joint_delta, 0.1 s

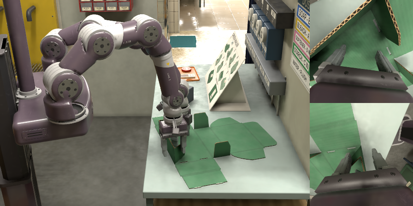R joints -12 47 28 92 -1 13 -77, 428 -115 57, 1 0 -100, -100 1 -1, 62. L joints -20 68 18 65 0 29 -26, 502 31 15, 0 0 -100, 72 70 0, 90. Torso joints 855. Base. Camera 47 -1373 909, 22 87 -44, 97 -26 -3

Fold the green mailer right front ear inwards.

R472499500500499501529460 L501512499491504501492501 B500500500
